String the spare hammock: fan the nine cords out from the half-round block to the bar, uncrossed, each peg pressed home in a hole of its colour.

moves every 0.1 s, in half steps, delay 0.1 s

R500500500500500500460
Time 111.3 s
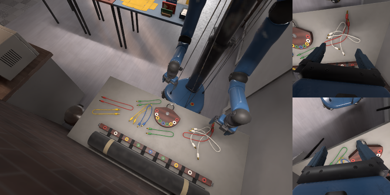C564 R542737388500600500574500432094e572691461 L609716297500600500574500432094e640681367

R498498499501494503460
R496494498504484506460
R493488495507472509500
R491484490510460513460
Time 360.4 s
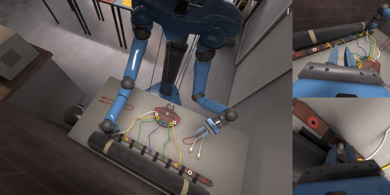C564 R436765299500600501591500541027e464707373 L572715284421543455451501587022e599744366

hold
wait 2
R502500501500500500473
hold
hold
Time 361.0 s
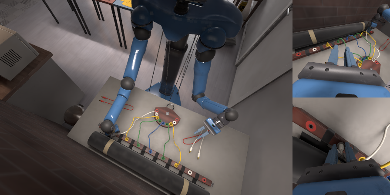C564 R436765298500600501593500535027e464706373 L572715284421543455451501587022e599744366

hold
hold
hold
hold
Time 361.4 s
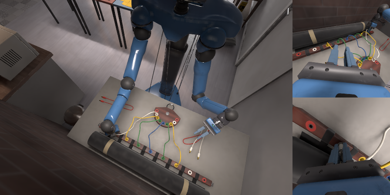C564 R436765298500600501593500535014e464706373 L572715284421543455451501587022e599744366

hold
hold
hold
hold
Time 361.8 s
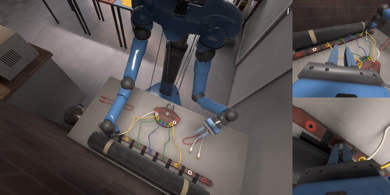C564 R436765298500600501593500536014e464706373 L572715284421543455451501587022e599744366

R499502502500462500500
R499504502500422500500
R500504500501410498500
R500504500501408498500
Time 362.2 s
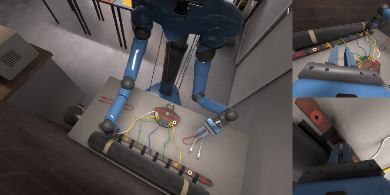C564 R436765298500600501574500567014e464707373 L573715284421543455451501587022e599744366

R500504500500408500500
R500504500500408500500
R500504500501408498500
R500504500501408498500
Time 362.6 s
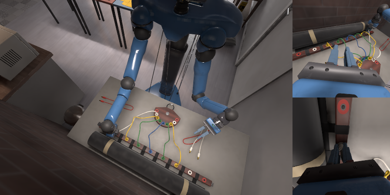C564 R436765298500600501514499599014e464706373 L573715285421543455451501587022e599744366

R500504500498408499500
R500506500498414499500
R500508500500446500500
R500510500500480500500
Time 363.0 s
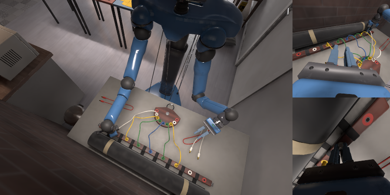C564 R436765299500600500452500588014e464707373 L573715285421542455451501587022e599744366

R500508500
R500504500
R500502500
hold
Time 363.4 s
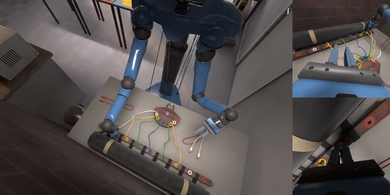C564 R436765299500600500449500586014e464707373 L573715284421543455451501587022e599744366

hold
R500500500501500498516
hold
R500498500
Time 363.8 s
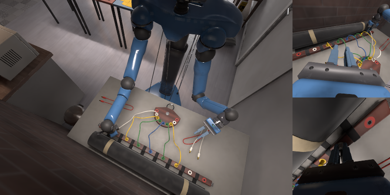C564 R436765299500600500448500586014e464707373 L573715284421543455451501587022e599744366

R500498500500506500500
R500490500500534500500
R500484500500562500500
R500488500500574500500
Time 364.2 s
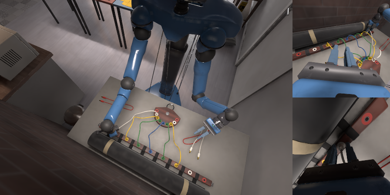C564 R436764298500600500464500593030e464707373 L572715284421543455451501587022e599744366

R500496500500576500500
R500500500502576501500
R500496500502570501500
R500478500500542500500
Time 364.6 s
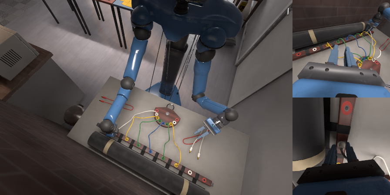C564 R436763298500600501521499598030e464706373 L572715284421543455451501587022e599744366

R500458500500514500500
R499438502
R500428500
R500434500
